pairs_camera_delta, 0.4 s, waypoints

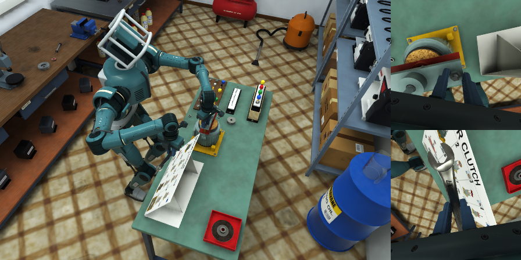R -112 104 1289, -4 65 76, 86 40 -30, 17. L 57 -33 1549, -5 64 76, -70 53 -49, 26. Base. Camera 2150, 4 -65 -76

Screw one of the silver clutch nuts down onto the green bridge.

R: position x=+0 y=+0 z=-1 rotation rx=+0.2 ry=-0.4 rz=-0.6 grip=-17 | L: position x=+0 y=-1 z=+0 rotation rx=+2.3 ry=-35.0 rz=-41.7 | base forward=+0 left=+0 turn_left=+0.0
